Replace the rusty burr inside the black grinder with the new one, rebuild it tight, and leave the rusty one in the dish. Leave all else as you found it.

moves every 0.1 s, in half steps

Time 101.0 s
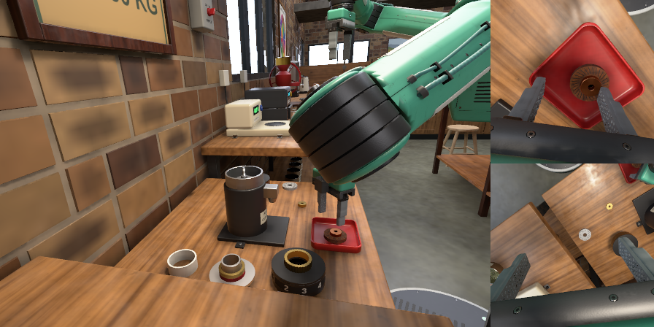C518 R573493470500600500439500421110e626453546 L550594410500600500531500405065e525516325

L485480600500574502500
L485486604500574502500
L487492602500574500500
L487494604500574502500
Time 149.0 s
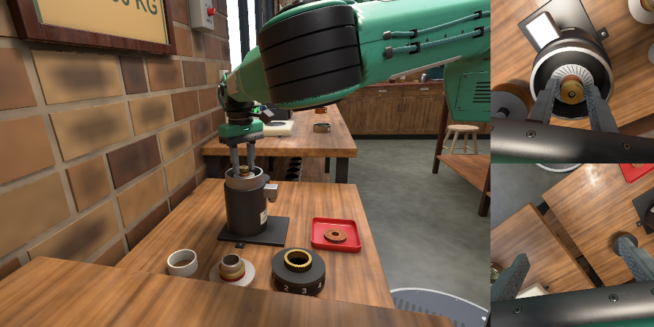C518 R573493470500600500439500421110e626453546 L494561418500600500424500436038e518496329

L502498502500386500500
L504496502500388500500
L504498500500386500500e498500504
L502498498500386500500
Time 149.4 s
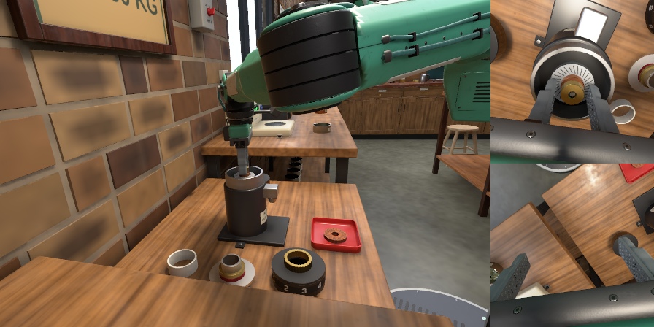C518 R573493470501600500439500421110e626453546 L494561418500600500501500400038e518496329

L502496500500388500500
L504498500500386500500
L502498500500384500500
L502498500500386500500e500504500
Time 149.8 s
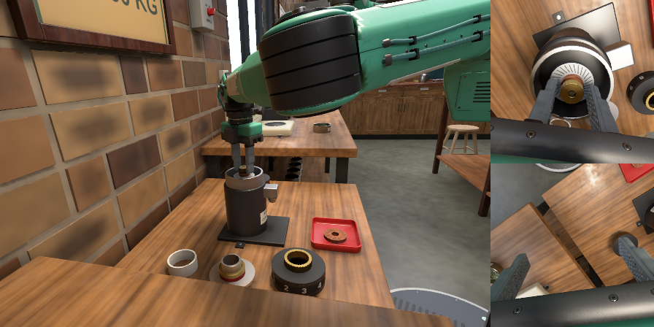C518 R573493470501600500439500421110e626453546 L494561418500600500577500437038e518498329

L504498500502388500500
L504496500500412500500
L502496500500460500500
L502498502
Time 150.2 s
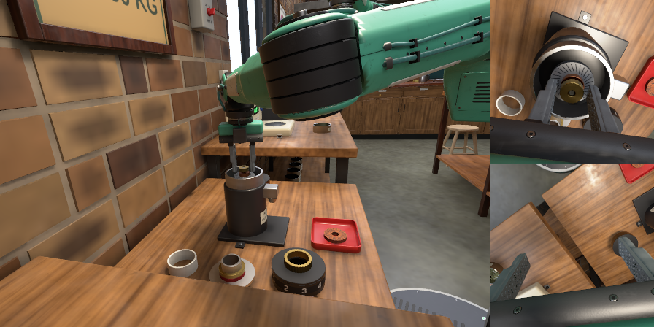C518 R573493470501600500439500421110e626453546 L494561418500600500600500492038e518499329

hold
L504498500500500500500
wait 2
L502498500500500500463
hold
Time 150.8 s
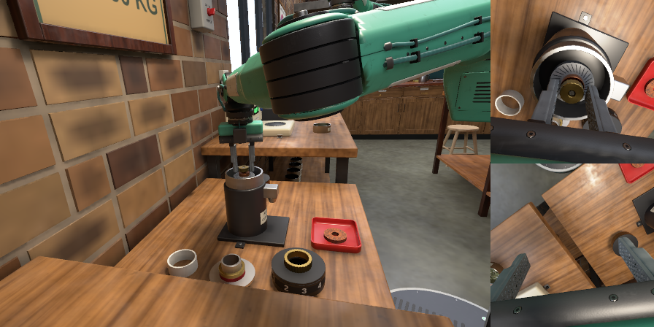C518 R573493470501600500439500421110e626453546 L494561418500600500600500493027e518499329

hold
hold
L504498500500526502500
L504498500500570502500e496494508
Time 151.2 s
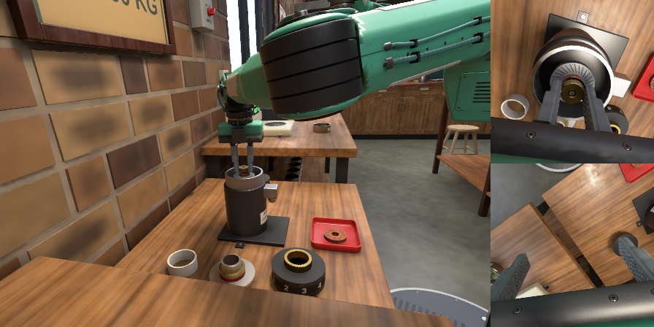C518 R573493470501600500439500421110e626453546 L494561418500600500597500478027e518499329

L504498500500600502500
L504498500500610502500
L504498500500610502500
L504498500500610502500e496494508
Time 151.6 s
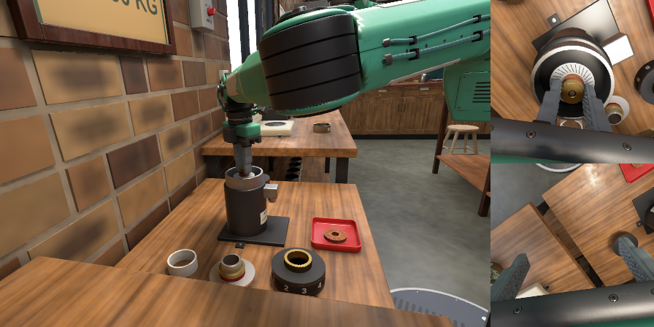C518 R573493470501600500439500421110e626453546 L494561418500600500549500413027e518498329

L504498500500610502500
L504498500500610500500
L504498500500608500500
L504498500500610500500
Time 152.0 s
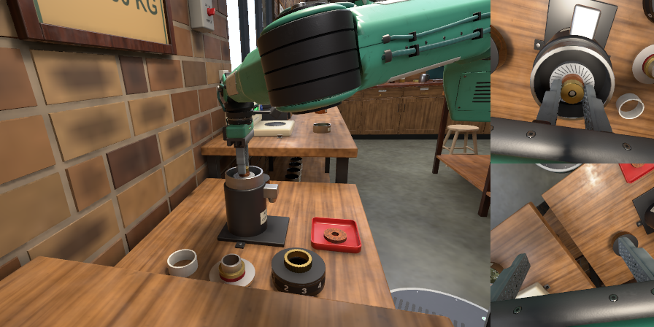C518 R573493470501600500439500421110e626453546 L494561418500600500468500405027e518497329

L504498500500610502500e496490506
L504498500500610502500
L504498500498610500500
L504498500498610502500
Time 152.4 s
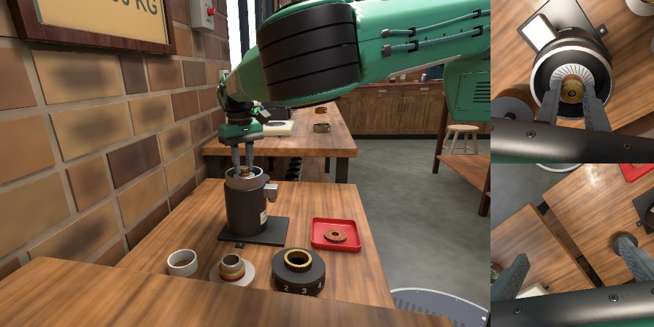C518 R573493470501600500439500421110e626453546 L494561418500600500408500461027e517495329

L504498500500610502500
L504498498500610502500
L504498498500610502500e498496504
L504498498500610502500
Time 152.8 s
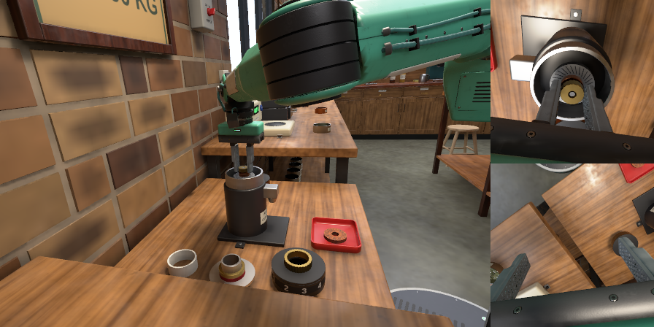C518 R573493470500600500439500421110e626453546 L494561418500600500409500542027e517495329

L504498500500586500500
L504498502500542500500
hold
hold
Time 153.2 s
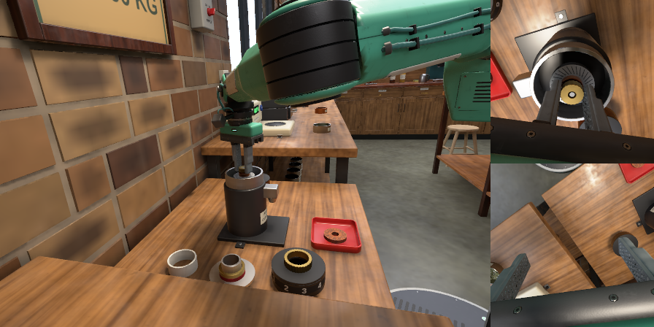C518 R573493470501600500439500421110e626453546 L493561418500600500424500566026e517495329

L504498500500530500500
L504498500500556500500
L504498500500564502500e496494508
L504498500500560502500
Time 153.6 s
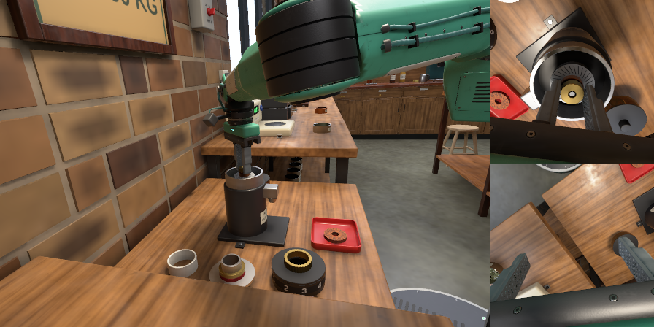C518 R573493470501600500439500421110e626453546 L494561418500600500454500589027e517494329

L504498500500536500500
L504498500500512500500
hold
hold
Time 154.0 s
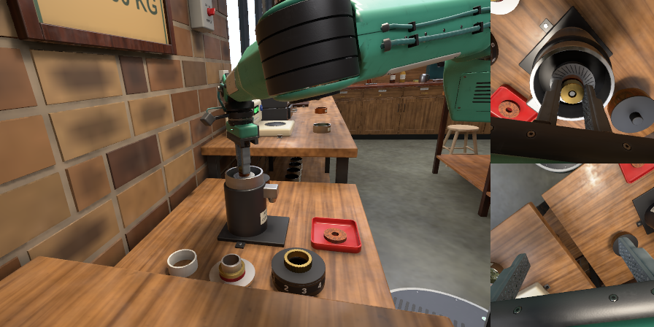C518 R573493470501600500439500421110e626453546 L494561418500600500463500593026e517494329

L502498500500502500510
L502498500500502500507
hold
hold
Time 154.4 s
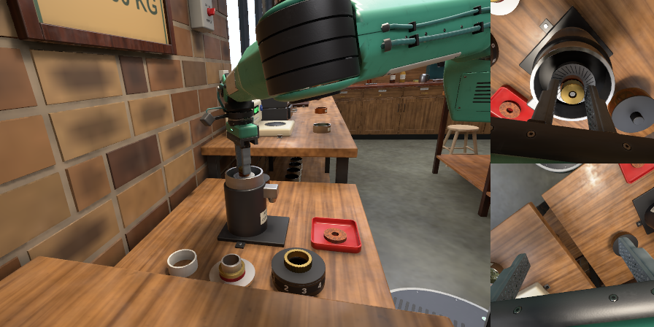C518 R573493470501600500439500421110e626453546 L494561418500600500464500593033e517494329

L502494500
L504490500
L504482500
L502472500
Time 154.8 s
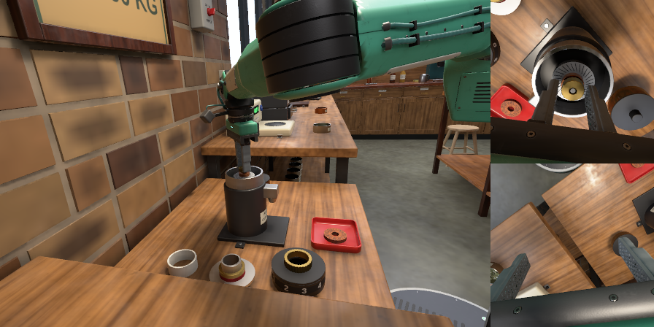C518 R573493470501600500439500421110e626453546 L494559418500600500464500593033e517493329

L494464494500494500500
L482462480500486500500
L466472464500476500500
L451490445498470500500
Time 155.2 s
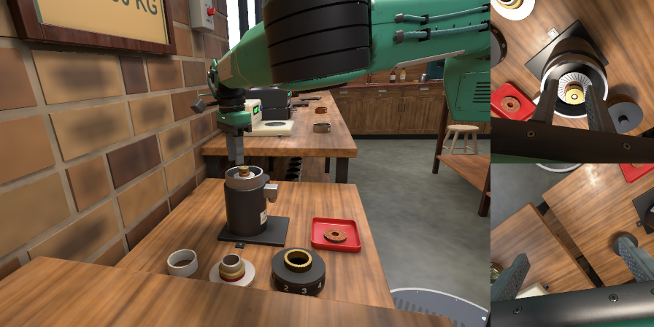C518 R573493470500600500439500421110e626453546 L488553412500600500452500588033e519491326

L441506437500466500500
L437518435500466500500
L441526439500466502500e508498486
L443534441500464502500
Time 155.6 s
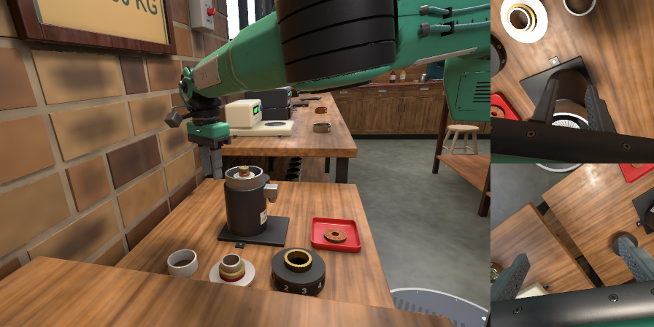C518 R573493470501600500439500421110e626453546 L473558398500600500430500572033e522491320

L445542443500466500500
L449550445498466500500
L453556451498466502500
L458564458500466502500
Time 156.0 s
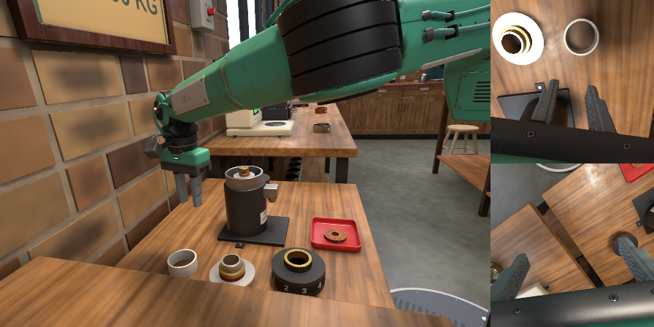C518 R573493470500600500439500421110e626453546 L462570387500600500414500551033e522493320

L464570464500466502500
L472578468500466500500
L480578478500468500500e492526524
L488574486500470502500e490524526
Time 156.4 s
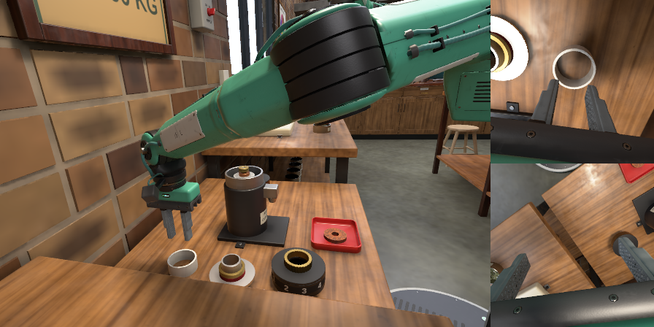C518 R573493470500600500439500421110e626453546 L455588380501600500404500527033e521499323

L496554494500478502500
L500534498500486502500
L502516500500492500500
L502504500
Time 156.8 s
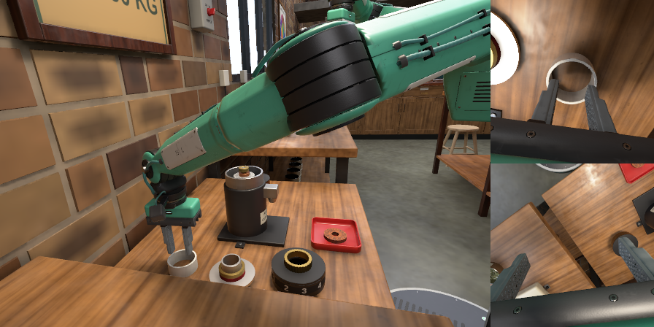C518 R573493470500600500439500421110e626453546 L454595380500600500402500517033e520502326

hold
hold
L504504500
L504512500
L504518502
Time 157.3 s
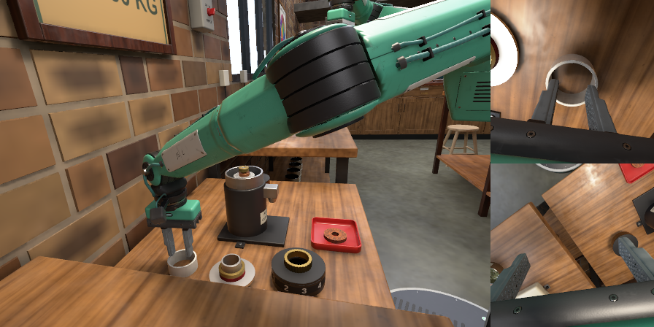C518 R573493470500600500439500421110e626453546 L455597380500600500402500517033e520503326

L504518502
L504514500
L502508500
L502502500
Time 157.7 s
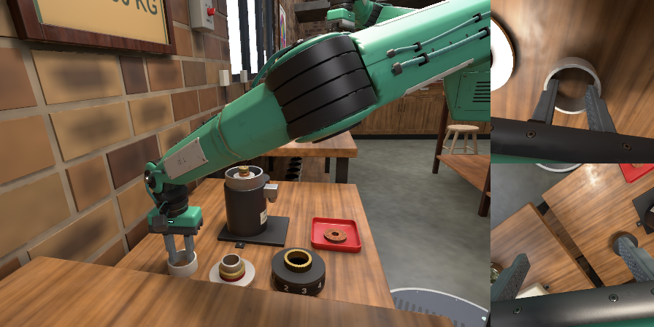C518 R573493470501600500439500421110e626453546 L455601380500600500402500518033e520505328

hold
hold
L502498500500500502509
hold
hold
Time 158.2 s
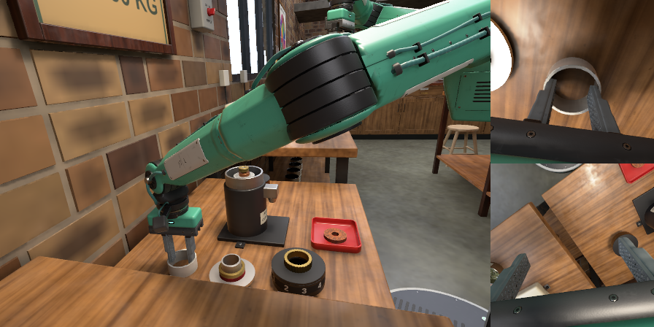C518 R573493470501600500439500421110e626453546 L455601380500600500402500518039e520505327

hold
L504494500
L504492500
L502486500
L502478500
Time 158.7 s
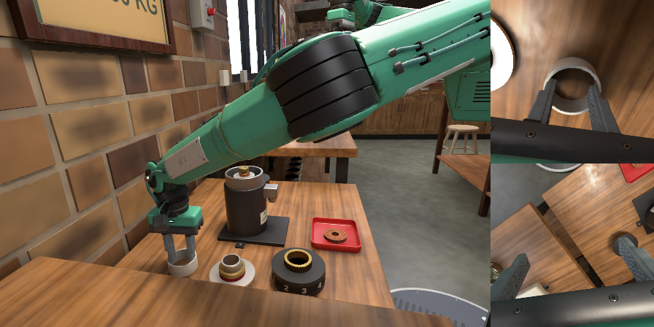C518 R573493470501600500439500421110e626453546 L455600380500600500402500518039e520504327

L502464502
L504450502
L508430506
L512410510
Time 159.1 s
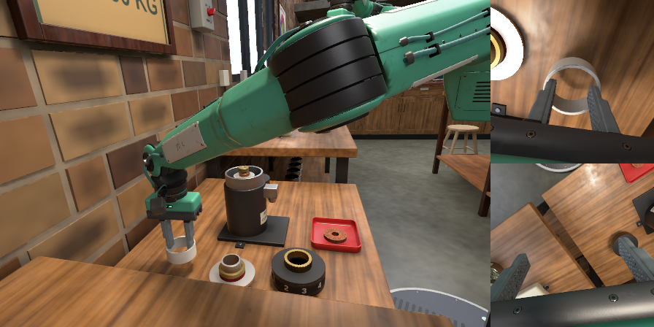C518 R573493470501600500439500421110e626453546 L455589380499600500402499517039e521500323

L520400518e502464484
L528398524
L536402532
L544408540
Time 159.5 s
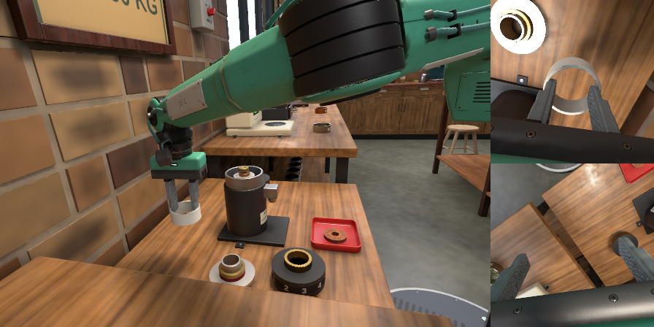C518 R573493470501600500439500421110e626453546 L461568386499600500402499518039e523493319

L550418547
L555424555
L559434559
L565444563e486490522
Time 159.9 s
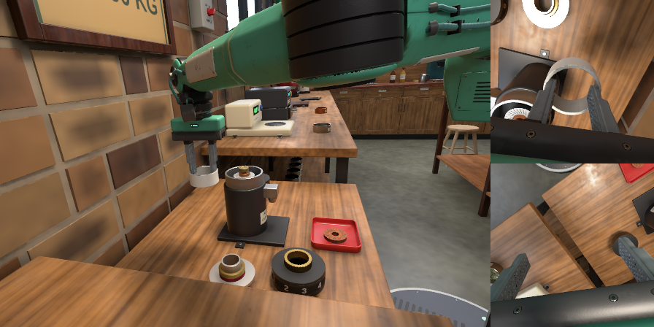C518 R573493470501600500439500421110e626453546 L473551397499600500402499517039e522490319

L569454567e482490530
L573466571e480498536
L571486569e480504538
L563510559e482506536
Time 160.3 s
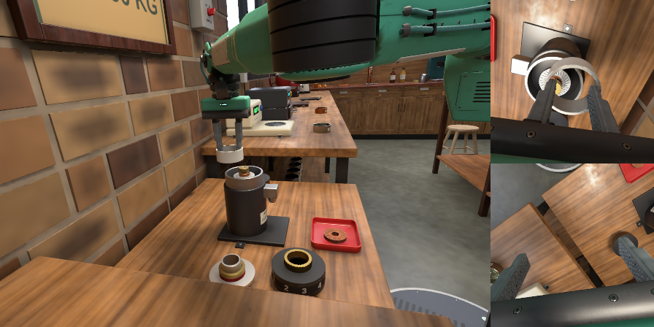C518 R573493470501600500439500421110e626453546 L488544412499600500402499517039e519489325

L548524543
L524526522
L510518508
hold
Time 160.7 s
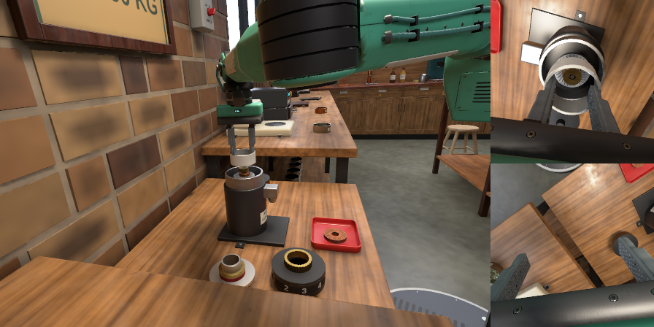C518 R573493470501600500439500421110e626453545 L494550418500600500402500517039e517491329

L504500500
hold
hold
hold
L502500498
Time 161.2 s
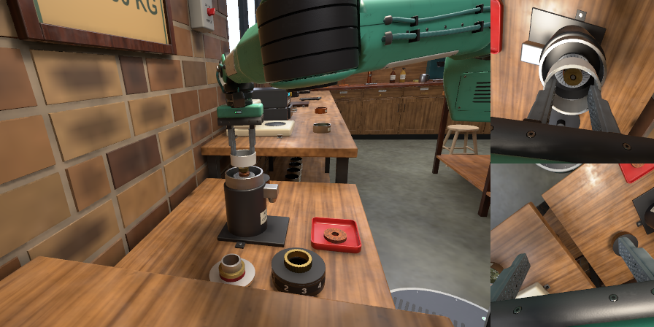C518 R573493470500600500439500421110e626453546 L494550418500600500402500518039e517491329

L502506498
L502516498
L502524500
L502528502
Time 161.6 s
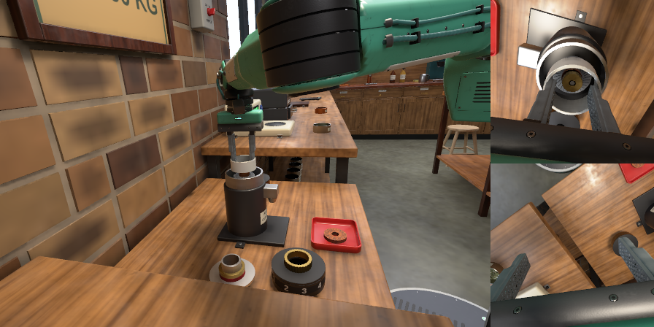C518 R573493470501600500439500421110e626453546 L494555418500600500402500518039e517492329

L504528502
L504522500
L504514500
hold
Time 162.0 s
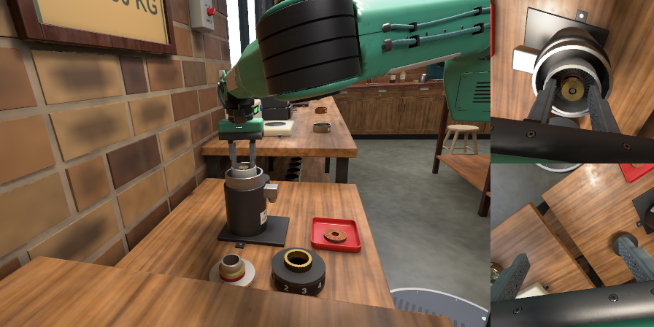C518 R573493470501600500439500421110e626453546 L494559418500600500402500518039e517494329

hold
hold
L502510500
L502520500
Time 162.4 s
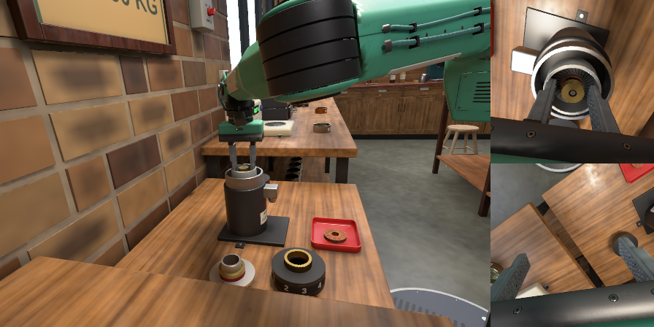C518 R573493470500600500439500421110e626453546 L494561418500600500402500518039e517494329

L502518500
L502512500
hold
hold
hold
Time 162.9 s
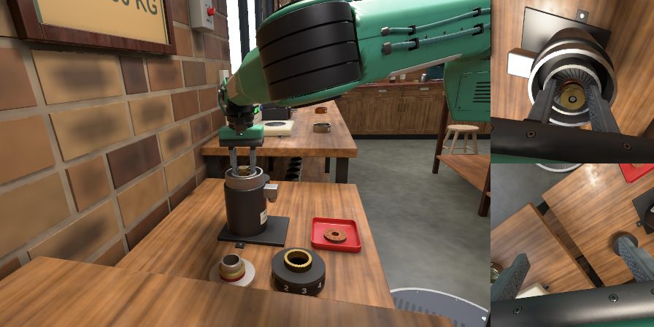C518 R573493470500600500439500421110e626453546 L494564418500600500402500518039e517495329

hold
L504502500
hold
L504504500
hold
hold
L502504500500500500492
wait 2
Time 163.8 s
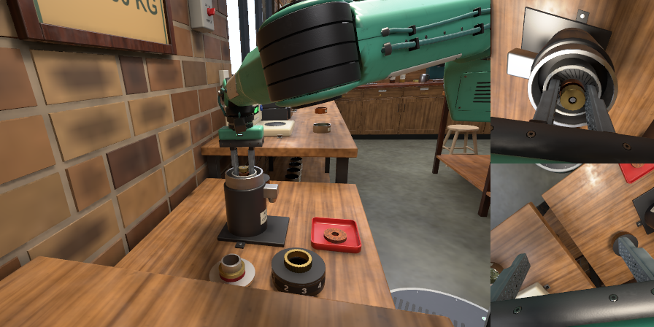C518 R573493470500600500439500421110e626453546 L494564418500600500402500518031e517495330

hold
L502496500
L502490500
L504476500500500500503
L504460500
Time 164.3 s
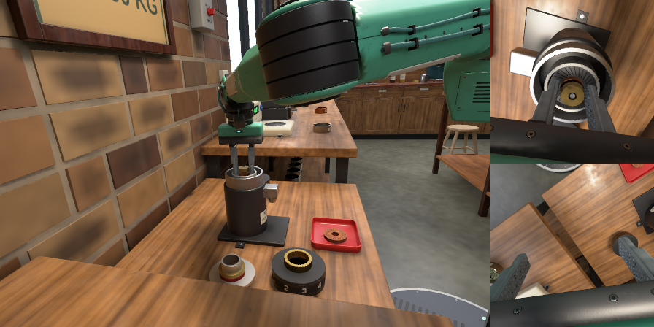C518 R573493470501600500439500421110e626453546 L494561418500600500402500518034e517495329

L500450484500494500500
L494450454500482502500
L489466424500472502500
L485490402500466500500
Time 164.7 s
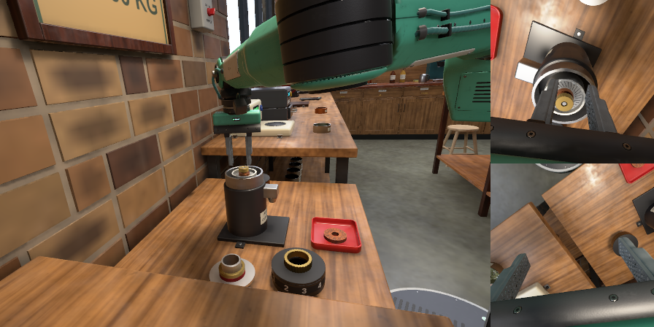C518 R573493470500600500439500421110e626453546 L492553406499600500400499502034e521491321

L483514396500464498500
L483532398500464500500
L485546408500466500500
L487558414500466500500
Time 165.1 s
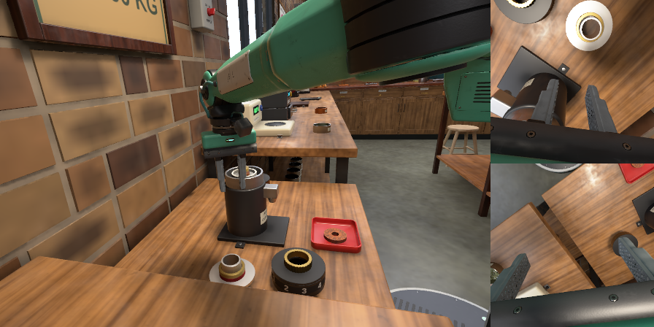C518 R573493470500600500439500421110e626453546 L487561384500600500403500475034e532489306

L487572424500464500500
L491584436498464500500
L494590454500468500500
L498588470500470500500
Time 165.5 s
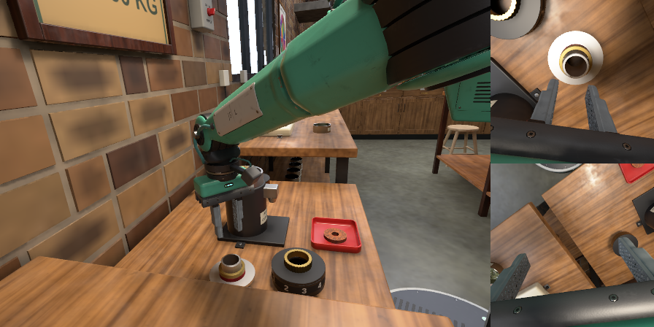C518 R573493470500600500439500421110e626453546 L485581371501600500413501450034e536489302

L500572484500476502500e486512516
L502548494500484502500
L502522500500490502500
L504508500
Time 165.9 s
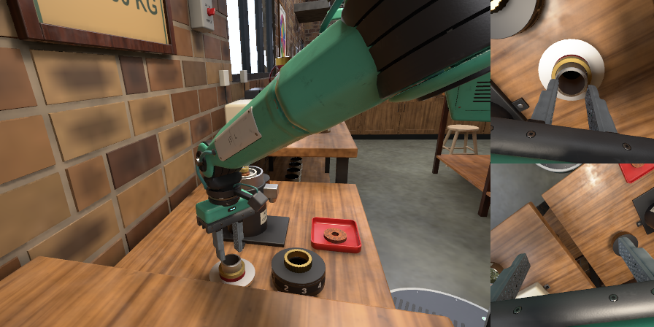C518 R573493470501600500439500421110e626453546 L485590369500600500420500441034e534491304

L502500500500500500500
L502496500
hold
hold
L502498500500500500522
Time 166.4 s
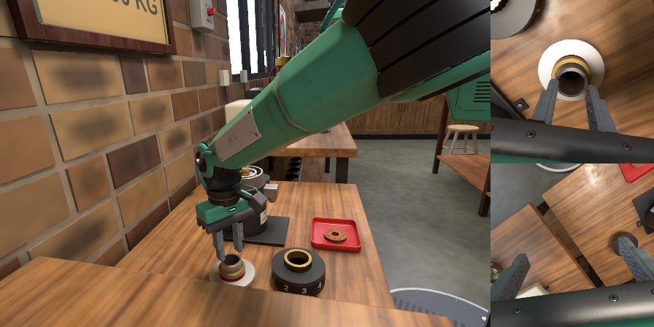C518 R573493470501600500439500421110e626453546 L485590369500600500419500441034e534491304

hold
hold
hold
hold
L504504502
